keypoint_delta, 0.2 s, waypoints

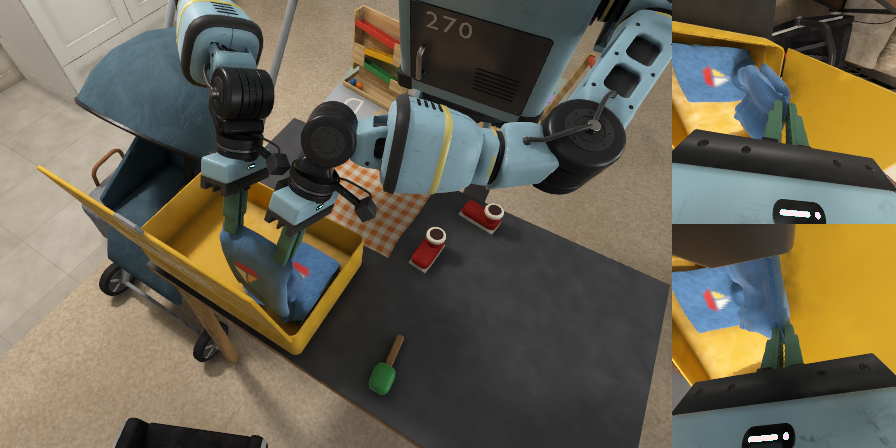R -165 562 388, -16 87 -46, -43 -49 -76, 5. L -78 560 330, -35 87 -36, -49 -49 -72, 7. Base. Camera 806, 0 82 57, 100 0 0

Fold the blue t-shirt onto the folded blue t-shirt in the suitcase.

R488526476500501502504507509 L485526476505506507505504508 B500500500
